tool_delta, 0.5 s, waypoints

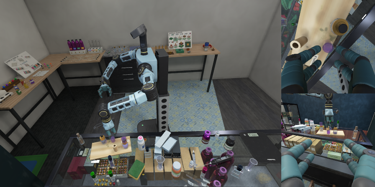R -385 743 1038, 27 10 -96, -96 -2 -27, 67, tips 19 -42 131, 19 41 131, -19 41 131, -19 -41 131. L -275 790 631, 0 100 -1, -54 0 84, 30, tips 19 23 131, 19 -23 131, -19 -23 131, -19 23 131. Base. Camera 1786, -5 59 81, 100 8 0

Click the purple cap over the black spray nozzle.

R500500500500500500499t500500500i500500500m500500500r500500500 L500499512500500501499t500500500i500500500m500500500r500501500
